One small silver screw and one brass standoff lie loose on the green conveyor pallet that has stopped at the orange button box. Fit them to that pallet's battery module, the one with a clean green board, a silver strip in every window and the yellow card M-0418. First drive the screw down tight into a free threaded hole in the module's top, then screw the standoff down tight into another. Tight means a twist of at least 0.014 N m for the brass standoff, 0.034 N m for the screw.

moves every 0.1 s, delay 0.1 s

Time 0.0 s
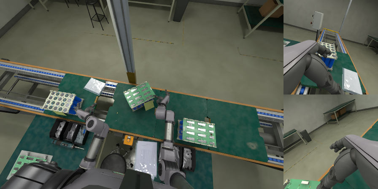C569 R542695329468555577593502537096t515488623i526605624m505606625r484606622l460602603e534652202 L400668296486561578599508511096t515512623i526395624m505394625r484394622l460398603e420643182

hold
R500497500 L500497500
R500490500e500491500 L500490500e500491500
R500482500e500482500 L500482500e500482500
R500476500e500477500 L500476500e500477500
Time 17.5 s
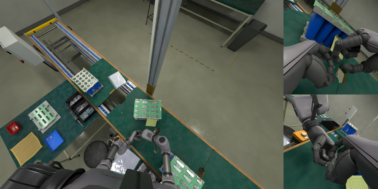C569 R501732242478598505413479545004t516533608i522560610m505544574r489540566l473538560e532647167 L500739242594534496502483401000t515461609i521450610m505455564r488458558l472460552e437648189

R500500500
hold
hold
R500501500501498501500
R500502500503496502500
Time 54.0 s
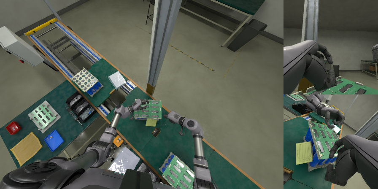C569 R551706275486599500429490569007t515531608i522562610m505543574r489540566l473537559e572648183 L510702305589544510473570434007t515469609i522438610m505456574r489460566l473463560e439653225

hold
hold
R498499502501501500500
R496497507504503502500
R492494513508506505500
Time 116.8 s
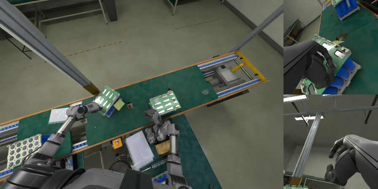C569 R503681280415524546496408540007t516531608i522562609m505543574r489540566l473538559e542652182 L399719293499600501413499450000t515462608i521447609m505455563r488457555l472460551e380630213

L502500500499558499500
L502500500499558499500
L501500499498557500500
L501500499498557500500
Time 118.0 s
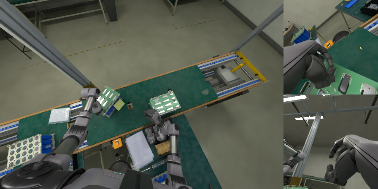C569 R503681280415524546496408540007t516531608i522562609m505543574r489540566l473538559e542652182 L400719292500600500462500593000t515461608i521447609m505455563r488457555l472460551e409643243

Lt500501500i500501500
Li500499500
Lt500501500
Lt500501500i500498500
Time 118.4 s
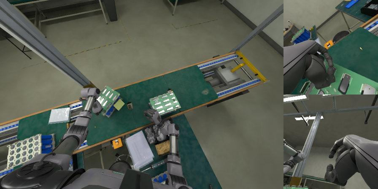C569 R503681280415524546496408540007t516531608i522562609m505543574r489540566l473538559e542652182 L400719292500600500462500593000t515462608i521447609m505455563r488457555l472460551e409643243

Lt500503500i500496500m500501504r500502504l500501503
Lm500501507r500501505l501502505
Lm500502507r500501505l501502506
Lm500500506r500501506l500501505
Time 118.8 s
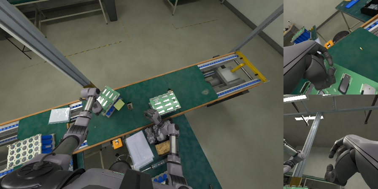C569 R503681280415524546496408540007t516531608i522562609m505543574r489540566l473538559e542652182 L400719292500600500462500593000t515465608i522443609m505457568r488458559l473462555e409643243

Lm500500504r500501505l500500504
L500500500500492500500m500499503r500501504
L500500501500477500500
L499500501500461500500
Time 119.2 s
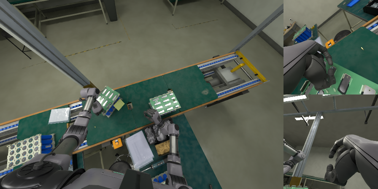C569 R503681280415524546496408540007t516531608i522562609m505543574r489540566l473538559e542652182 L400719292500600500455500589001t515465608i522443609m505457574r489460565l473462559e409643243

L499500502500450500500r500500501
L499500501500444499500
L498500501500442499500
L498499501500443499500
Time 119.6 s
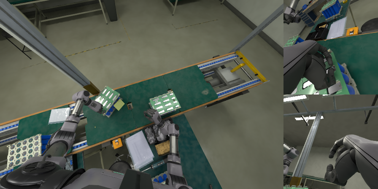C569 R503681280415524546496408540007t516531608i522562609m505543574r489540566l473538559e542652182 L400719293499600500408499538001t515465608i522443609m505456574r489460566l473462559e395639236

L499499501501443499500
L498500500501442499500
L497501499501442499500
L498500499501444500500
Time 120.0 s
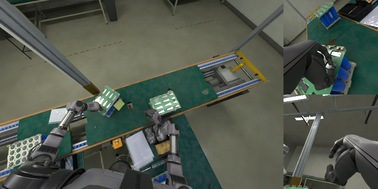C569 R503681280414524546496408540007t516531608i522562609m505543574r489540566l473538559e542652182 L399719293499600499408499461001t515465608i522443609m505456574r489460566l473462559e382632219

L499500499502449500500
L500500499502454500500
L500500500502456500500
L500499499501456500500
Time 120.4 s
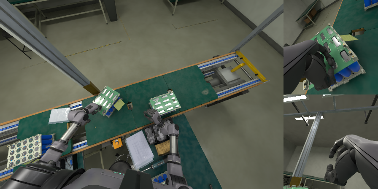C569 R503681280415524546496408540007t516531608i522562609m505543574r489540566l473538559e542652182 L398719293500600499455499411001t515465608i522443609m505456574r489460566l473462559e383631202

L500499499501454500500
L500500499501452501500
L500501498501450501500
L500501498501447501500
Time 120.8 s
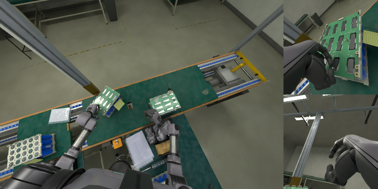C569 R503681280415524546496408540007t516531608i522562609m505543574r489540566l473538559e542652182 L398719292501600499518499402001t515465608i522443609m505456574r489460566l473462559e396639194

L500500498500444501500
L500500499500443502500
L501499499500441502500
L502500498500442501500
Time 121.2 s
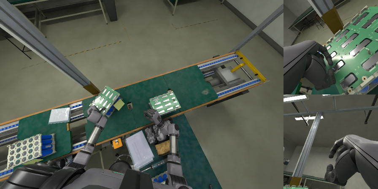C569 R503681280415524546496408540007t516531608i522562609m505543574r489540566l473538559e542652182 L398719292501600500583500444001t515465608i522443609m505456574r489460566l473462559e413647197

L502500498499442501500
L502500499499442501500
L502499500499442501500
L502499499499442500500
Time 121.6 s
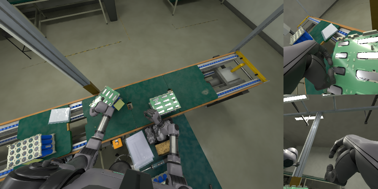C569 R503681280415524546496408540007t516531608i522562609m505543574r489540566l473538559e542652182 L398719291500600501598499521001t515465608i522443609m505456574r489460566l473462559e424652213

L502499500499444500500
L502499500498449500500
L502499500498458500500
L501499500499475500500
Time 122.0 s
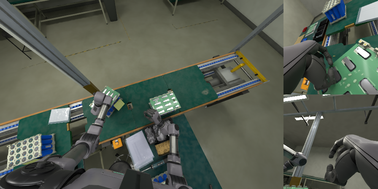C569 R503681280415524546496408540007t516531608i522562609m505543574r489540566l473538559e542652182 L399719291500600501557499582001t515465608i522443609m505456574r489460566l473462559e424650232

L500499500499490500500
hold
L500500500
Lt501498500i500501500
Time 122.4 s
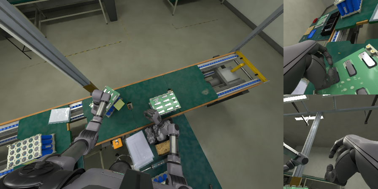C569 R503681280415524546496408540007t516531608i522562609m505543574r489540566l473538559e542652182 L399719291500600500544500590001t515465608i522443609m505456574r489460566l473462559e423649237

Lt501495500i500505500
hold
Lt500499500i500505500
Li500500499
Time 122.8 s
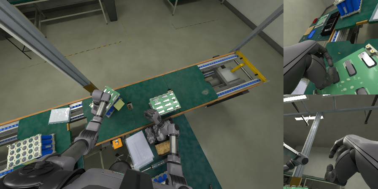C569 R503681280415524546496408540007t516531608i522562609m505543574r489540566l473538559e542652182 L400719291500600500544500590000t516462609i521447610m505456574r489460566l473462559e423649237

Lt501497498i500502498m500500499r500500499l500500499
Lt501496498i500502498m500500497r500500497l500500497
Li500503499
Lt501495498i500504498m500500497r500500497
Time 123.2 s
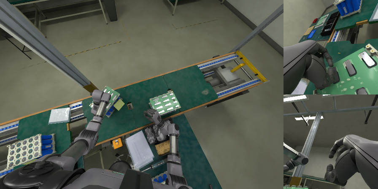C569 R503681280415524546496408540007t516531608i522562609m505543574r489540566l473538559e542652182 L399719291500600500544500590000t516463608i521447609m505456572r489460564l473462558e423649237

L500500500500502500500m500500497r500500497l500500498
L499500500500516500500t501494497i500505497m500500497l500500498
L499501499500532500500t501493497i500506497m500500497r500500497l500500498
L499501499500545500500m500500497l500499498
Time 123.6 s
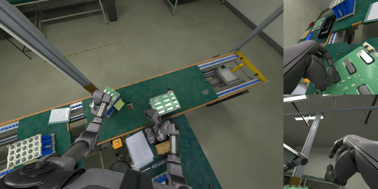C569 R503681280415524546496408540007t516531608i522562609m505543574r489540566l473538559e542652182 L399719291500600500557500582000t515462609i521447609m505456568r489460561l473462555e423649236

L498501499500552500500m500500497r500499497l500499498
L498501499500557500500
L497501499500557500500m500500497r500499498l500499498
L497501500501557500500
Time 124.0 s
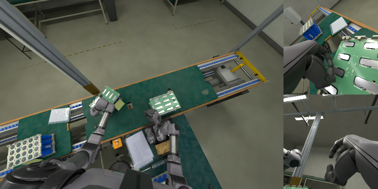C569 R503681280415524546496408540007t516531608i522562609m505543574r489540566l473538559e542652182 L399719291500600499597500523000t516462609i521448609m505456565r488459558l473461553e426652220

L497500500501558500500m500499498r500499498
L497500501501558500500
L497501501501558500500
L498501501501558500500
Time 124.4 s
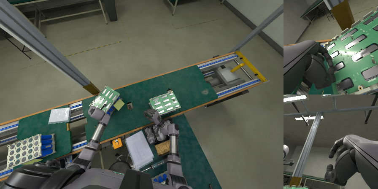C569 R503681280415524546496408540007t516531608i522562609m505543574r489540566l473538559e542652182 L398719292500600499583500445000t516463609i521448609m505455563r488458556l472461552e418649201

L498501502500557500500
L498501502500554499500
L499500501500552499500
L499500501501549499500
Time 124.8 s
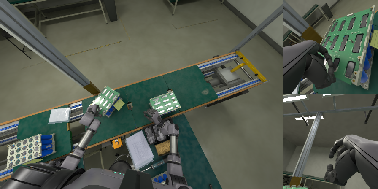C569 R503681280415524546496408540007t516531608i522562609m505543574r489540566l473538559e542652182 L398719292499600499521499402000t516463609i521448609m505455563r488458556l472461552e402642193

L499501502500546499500
L499501502500545499500
L499501502500545499500
L500501501500544499500
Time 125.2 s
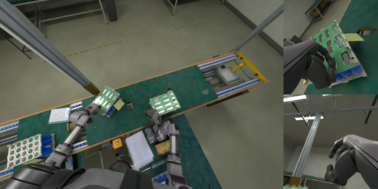C569 R503681280415524546496408540007t516531608i522562609m505543574r489540566l473538559e542652182 L399719293499600500457500410000t516462608i521448609m505455563r488458556l472461552e386634199

L500501501499547499500
L501500501499553499500
L501500501499557499500
L501500501499559499500
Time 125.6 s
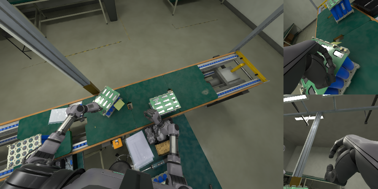C569 R503681280415524546496408540007t516531608i522562609m505543574r489540566l473538559e542652182 L399719293499600500409499458000t516462608i521447609m505455563r488458556l472461552e380630213

L502500500499558499500
L502500500499558499500
L501500499499558500500
L501500499499558500500
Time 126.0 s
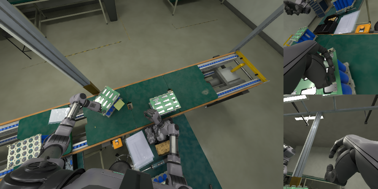C569 R503681280415524546496408540007t516531608i522562609m505543574r489540566l473538559e542652182 L400719292500600501407500537000t516462608i521447609m505455563r488458556l472461552e390637231

L501500499498554500500
L501500499498547500500
L501500499499534501500t500497498i500503498
L501500499499517501500t500500499i500501500
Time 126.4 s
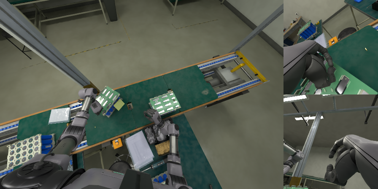C569 R503681280415524546496408540007t516531608i522562609m505543574r489540566l473538559e542652182 L400719292501600500455500589000t516462608i521447609m505455563r488458556l472461552e406642243

Lt500501500i500499500
hold
Lt500501500i500498500
Lt500502500i500498500
Lt500503500i500497500
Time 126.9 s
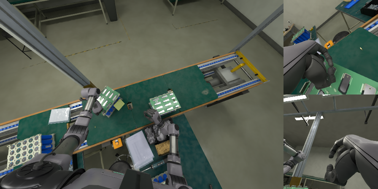C569 R503681280415524546496408540007t516531608i522562609m505543574r489540566l473538559e542652182 L400719292500600500463500593000t516463608i522446609m505455563r488458556l472461552e410643244

Lt500501500i500497500m500501505r500501504l500501503
Lt500501500m500501506r500503506l500502505
Lm500500506r500503507l500502505
L499500501500491500500m500500506r500501506l500501505
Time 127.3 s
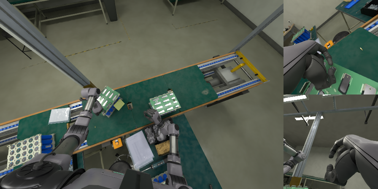C569 R503681280415524546496408540007t516531608i522562609m505543574r489540566l473538559e542652182 L400719292500600500462500593000t516465608i522443609m505456568r489460560l473462555e410643244

L499500501501476500500m500500505
L498500501500461500500m500501504r500499503
L499500501500451500500m500500502
L499500502500445499500
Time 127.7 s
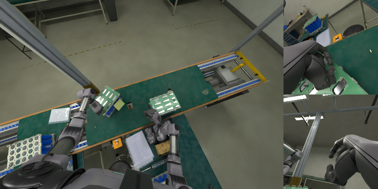C569 R503681280415524546496408540007t516531608i522562609m505543574r489540566l473538559e542652182 L400719292499600500431500572000t516465608i522443609m505457573r489460565l473463559e404641242

L499499502501442499500
L498499501501442499500
L499500501501442499500
L499500500501442499500
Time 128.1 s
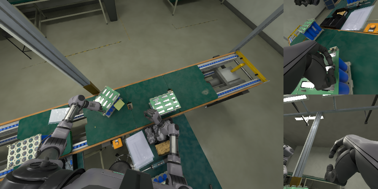C569 R503681280415524546496408540007t516531608i522562609m505543574r489540566l473538559e542652182 L399719293499600499400499499001t516465608i522443609m505456574r489460566l473463559e388635228

L498500500501442500500
L498500499501446500500
L499500499502450499500
L500499500502454499500
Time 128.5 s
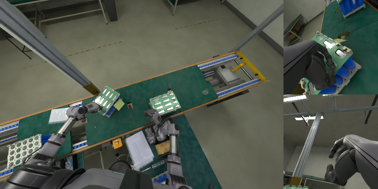C569 R503681280415524546496408540007t516531608i522562609m505543574r489540566l473538559e542652182 L398719293499600498429498429001t516465608i522443609m505456574r489460566l473463559e380630210

L500499499502455500500
L500499499501456501500
L501500499501454501500
L500500499501453501500
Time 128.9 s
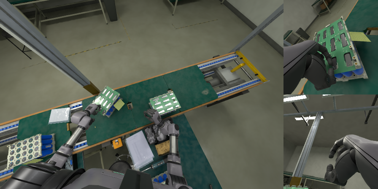C569 R503681280415524546496408540007t516531608i522562609m505543574r489540566l473538559e542652182 L398719292500600499485499401001t516465608i522443609m505456574r489460566l473463559e389635197

L500500499501450501500
L500500498501447501500
L501500499501444501500
L501500498500442501500
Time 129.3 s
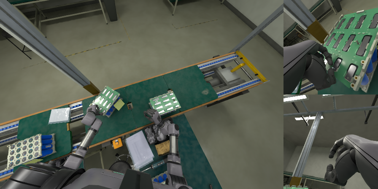C569 R503681280415524546496408540007t516531608i522562609m505543574r489540566l473538559e542652182 L398719292501600500553499415001t516465608i522443609m505456574r489460566l473463559e404643193

L501500499500442501500
L501499499500441501500
L502499499499442501500
L503499499499442501500
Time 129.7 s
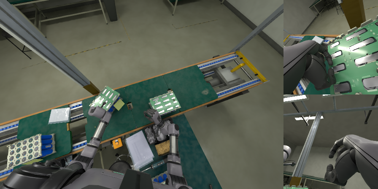C569 R503681280415524546496408540007t516531608i522562609m505543574r489540566l473538559e542652182 L398719291501600501598499481001t515465608i522443609m505456574r489460566l473463559e420650204

L503499500499441501500
L503500500498442501500
L502499500498443500500t500498500i500501500
L502499500499448500500t500495500i500504500
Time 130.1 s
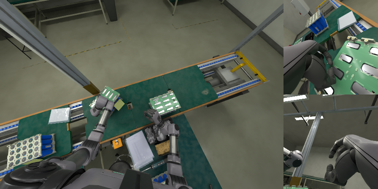C569 R503681280415524546496408540007t516531608i522562609m505543574r489540566l473538559e542652182 L399719291500600501581499558001t515465608i522443609m505456574r489460566l473463559e426652223

L501498500499458500500i500504500
L501499500498475500500t500499500i500504500
Lt500502500i499505500
Lt501499499i500501499
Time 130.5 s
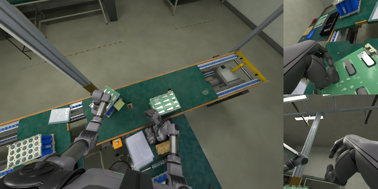C569 R503681280415524546496408540007t516531608i522562609m505543574r489540566l473538559e542652182 L399719291500600500544500590000t515462608i521447609m505456574r489460566l473463559e423649237

L500500500500500500500t501495498i500502498m500500497r500500497l500499498
Lt501495498l500500497
Li500504498m500500497r500500497
Lt501495498i500505497m500500497r500500497l500500498
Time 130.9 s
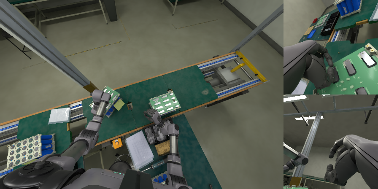C569 R503681280415524546496408540007t516531608i522562609m505543574r489540566l473538559e542652182 L400719291500600500544500590000t515462608i521447609m505456571r489460563l473462557e423649237

L500500499500503500500t501494498m500500497l500500498
L499500499500516500500t501495498m500500497r500500497l500500498
L498500499500531500500t501497499i500503498m500500497r500499497l500499498
L498500499500545500500m500500497
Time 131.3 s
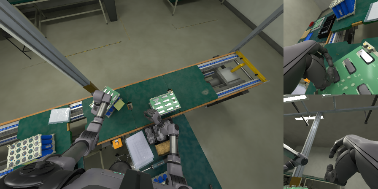C569 R503681280415524546496408540007t516531608i522562609m505543574r489540566l473538559e542652182 L399719291500600500556500583000t515462608i521447610m505456568r489460560l473462554e423649236

L497500499500553500500t501496498i500504497l500499499
L497500499500557500500t501495498m500499498r500499498l500499498
L497501500501557500500t501494497i500505497m500499498
L497501500501557500500t500492496r500499498
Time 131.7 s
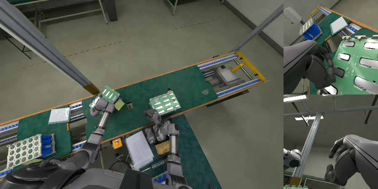C569 R503681280415524546496408540007t516531608i522562609m505543574r489540566l473538559e542652182 L399719291500600499597500523000t516463609i521448609m505456565r488458557l473461552e426652220

L497500500501557500500l500499499
L497500501501559501500m500500499r500499499
L497501501501559500500
L498501501500558500500
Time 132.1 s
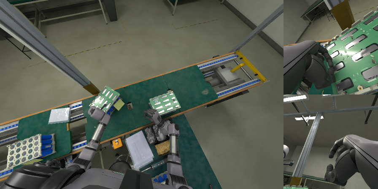C569 R503681280415524546496408540007t516531608i522562609m505543574r489540566l473538559e542652182 L398719292500600500584500445000t516463608i521448609m505455563r488457556l472460551e418649201

L498501501500557500500
L498500502501556499500
L498500502501552499500
L499500502501548499500
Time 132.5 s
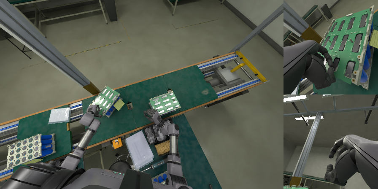C569 R503681280415524546496408540007t516531608i522562609m505543574r489540566l473538559e542652182 L398719292500600500520500402000t516462608i521448609m505455563r488457556l472460551e401641193

L499500502500546499500
L499501502500544499500
L499501502500544500500
L500501501499544500500
